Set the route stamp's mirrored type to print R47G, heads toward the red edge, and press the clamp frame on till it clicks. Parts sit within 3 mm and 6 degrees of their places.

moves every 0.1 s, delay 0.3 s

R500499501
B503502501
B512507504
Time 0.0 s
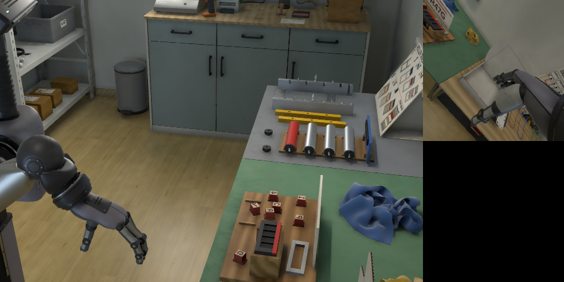C528 R459649429500600500599500489081t513490603i518589604m503590605r489590602e377649433

B523514509
B534521513
B542527516
B548531518
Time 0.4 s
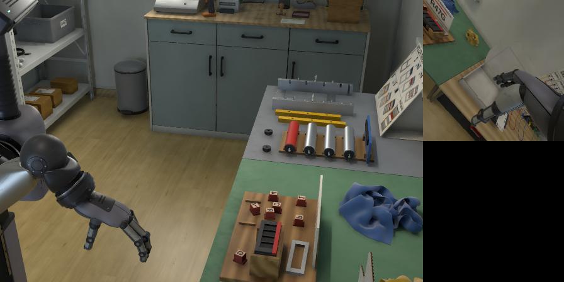C528 R462648431501600500599499489081t513490603i518589604m503590605r489590602e379649434

B551533520
B552533520
B549531519
B544528517
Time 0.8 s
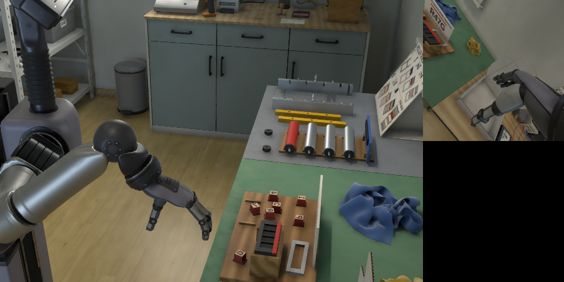C528 R489648447500600500600500494081t513490603i518589604m503590605r489590602e403649444

B537523514
B528517510
B517511506
hold
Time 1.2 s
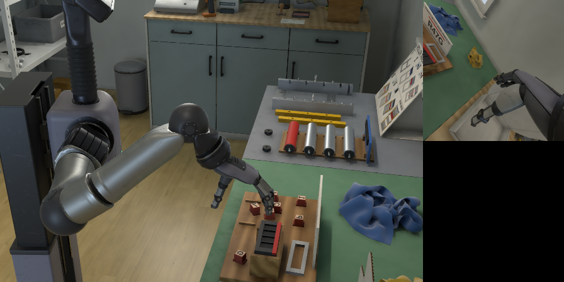C528 R517649465500600500600500500081t513490603i518589604m503590605r489590602e431649458

hold
hold
hold
hold
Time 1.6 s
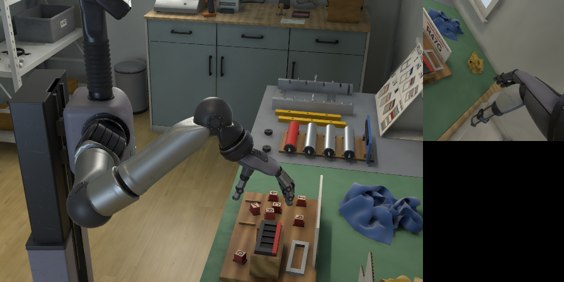C528 R525649471500600500600500501081t513490603i518589604m503590605r489590602e442649463

hold
hold
hold
hold
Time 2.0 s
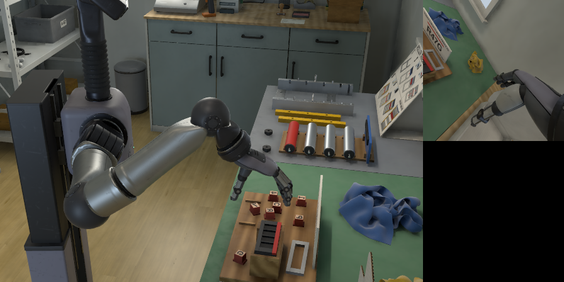C528 R524648470500600500600500501081t513490603i518589604m503590605r489590602e442649463

Rr500497501
Ri501500500m501500500r500480499
Ri502500500r501451484
Rm502500500r502449462
Rr502466457
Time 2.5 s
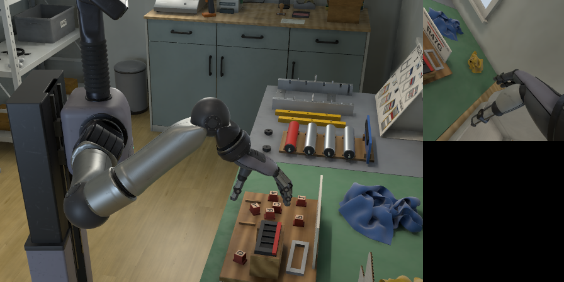C528 R524648470500600500600500501081t513490603i518589604m503590605r489590602e442649463

hold
hold
Rr500500495
R500500504t500505501i500492501m500494500r500500497
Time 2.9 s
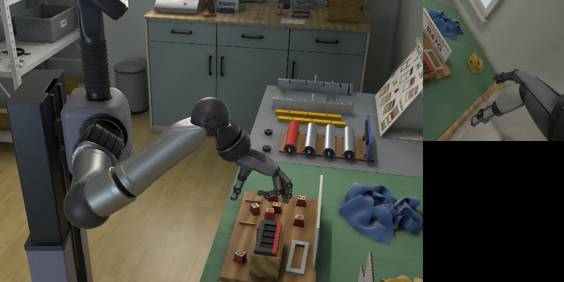C528 R524648470500600500600500501081t513490603i520589604m505590605r491535570e442649463

R501503510t500512501i500485501m500488500
R503508520m500488500
R505515531t500513500i500489500m500488500
R507522541t500512500i500489500m500488500
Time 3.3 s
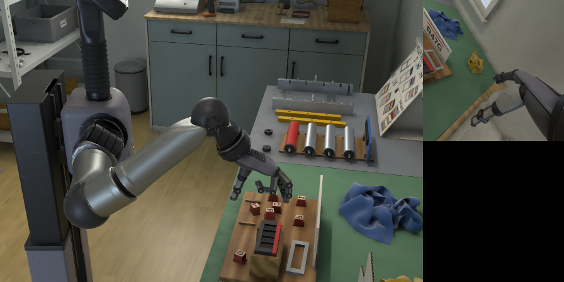C528 R524648470500600500600500501081t513490603i520587605m505589605r491534557e442649463

R509529553t500512500i500495500m500488500
R510534561t500506500i500495500m500495500
R511538566500500500500t500504500m500496500
R511540568t500506499i500495499m500497499r500500499
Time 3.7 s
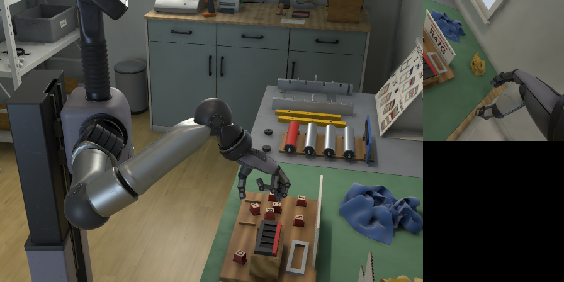C528 R526653479500600500600500501054t513505604i520571605m505573605r491534556e442650463

R511542568t500499500i500499500m500499500
R510542568501501500500t500507499i500496499m500496499
R510542567t500499500i500501500m500500501
R511541567
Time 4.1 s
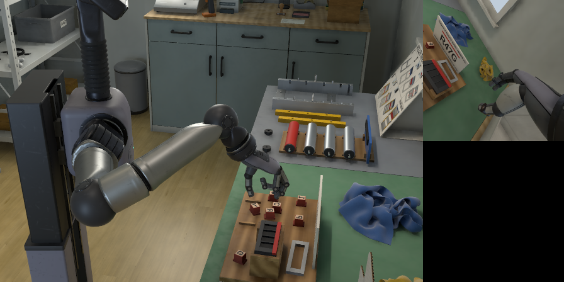C528 R530665500500600499600500501040t513513604i520565605m505566605r491534556e446647464

R511542568e549483526
R511543568m500501500e554488533
R511543567
R511543566
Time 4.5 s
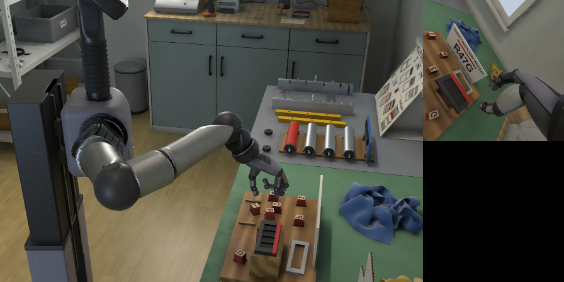C528 R534682526500600500600500500037t513515604i520565605m505565606r491534555e462639471

R510543565
R510542563500501499500
R509540559
R508536552e535517548
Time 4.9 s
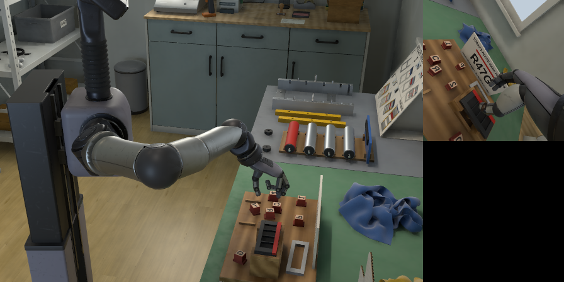C528 R538695546499600500600501500038t513514604i520565605m505565606r491534555e477637481

R507531543
R505526534
R503520523
R501514514
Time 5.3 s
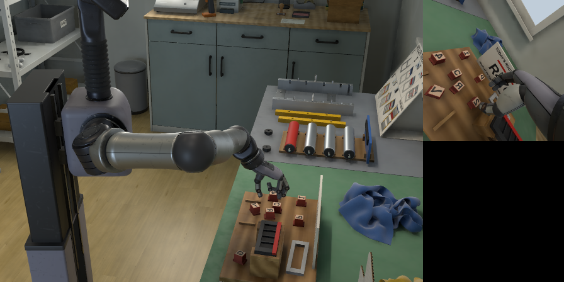C528 R541711568500600499600500499038t513514604i520565605m505565606r491534555e494641503

R500507507
hold
R500500501
hold
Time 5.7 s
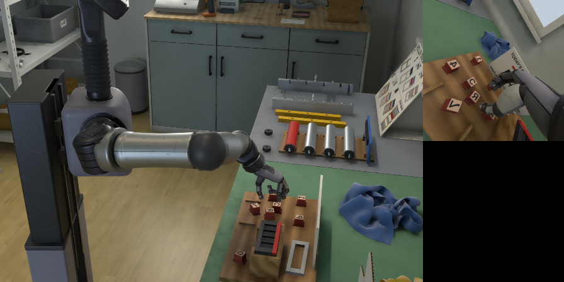C528 R542717576500600500600500499038t513514604i520565605m505565606r491534555e498644509

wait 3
R499499501
hold
hold
R499511501
R500522500
R500524500
R500517500t500502501i500498501m500497500
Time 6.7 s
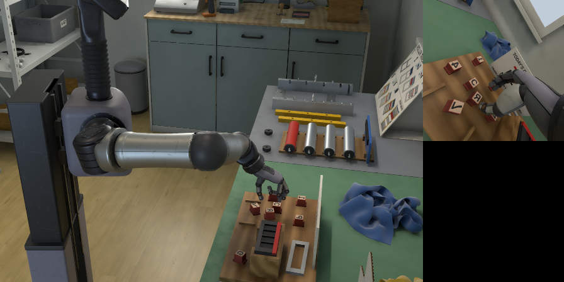C528 R543718576500600500600500499038t513514604i520565605m505565606r491534555e498645509

R499513500t500504500i500498500m500497499
R499512501t500503500i500497500m500496499
R499511501t500503500m500498500
R499509501t500506500i500497500m500497500r500500499
